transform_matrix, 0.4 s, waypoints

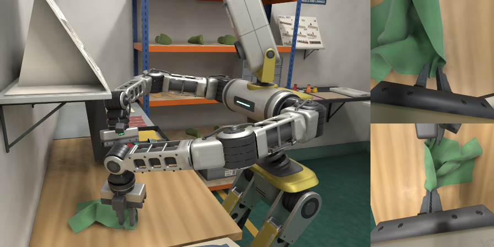R 518 -56 108, -1 20 -98, 100 7 0, 2. L 546 99 15, -11 -17 -98, -83 55 0, 21. Base. Camera 710 824 531, -40 -87 -30, -91 41 2
right matrix: -0.064 0.998 -0.013 0.518 0.977 0.066 0.201 -0.056 0.202 0.000 -0.979 0.108; gripper: 0.002
left matrix: -0.543 -0.833 -0.105 0.546 -0.816 0.553 -0.166 0.099 0.196 -0.005 -0.981 0.015; gripper: 0.021
base: 0.000 0.000 0.000

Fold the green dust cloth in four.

right matrix: -0.064 0.998 -0.013 0.518 0.977 0.065 0.201 -0.055 0.202 0.000 -0.979 0.108; gripper: 0.003
left matrix: -0.543 -0.833 -0.105 0.548 -0.816 0.554 -0.167 0.102 0.197 -0.005 -0.980 0.013; gripper: 0.006
